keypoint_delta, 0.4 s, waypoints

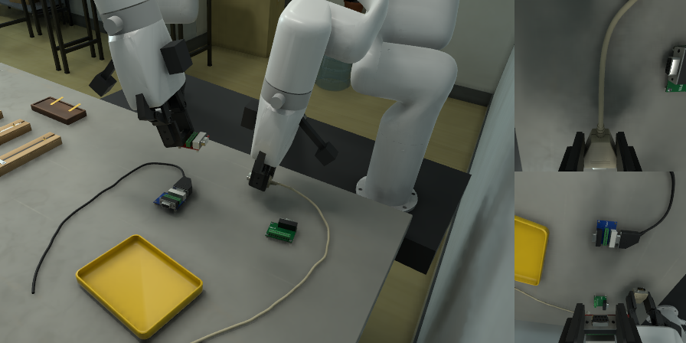R -107 330 570, 31 95 -9, 28 0 96, 30. L 36 444 621, -15 99 5, -35 -1 -94, 30. Camera 1297, 3 58 81, 100 -5 0

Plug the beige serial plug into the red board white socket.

R500500500508500529492500472 L479396435514500528490499473
